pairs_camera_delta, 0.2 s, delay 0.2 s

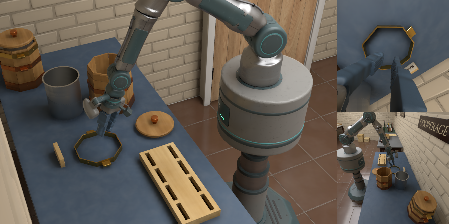R -247 73 1733, -32 78 53, -54 31 -78, 23. Base. Camera 1247, -1 -77 -63

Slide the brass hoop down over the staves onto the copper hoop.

position x=-37 y=+48 z=-39 rotation rx=+5.0 ry=-0.3 rz=-15.8 | base forward=+0 left=+0 turn_left=+0.0
